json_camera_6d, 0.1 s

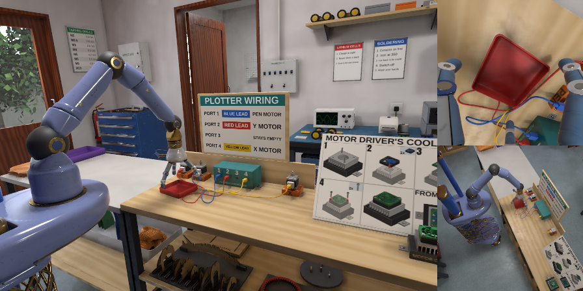R -175 151 1228, 7 97 24, 61 -23 76, 142, tips 0 -92 141, 80 46 141, -80 46 141. Base. Camera 485, -6 -97 -24
{"arm": {"position": [-0.175, 0.151, 1.228], "rotation": [-0.788, -0.094, 0.608, 0.612, -0.233, 0.756], "gripper": 0.142, "thumb": [0.000, -0.092, 0.141], "index": [0.080, 0.046, 0.141], "middle": [-0.080, 0.046, 0.141]}, "base": [0.000, 0.000, 0.000]}

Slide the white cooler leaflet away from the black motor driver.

{"arm": {"position": [-0.180, 0.111, 1.215], "rotation": [-0.789, -0.093, 0.608, 0.611, -0.230, 0.757], "gripper": 0.142, "thumb": [0.000, -0.092, 0.141], "index": [0.079, 0.046, 0.141], "middle": [-0.080, 0.046, 0.141]}, "base": [0.000, 0.000, 0.000]}
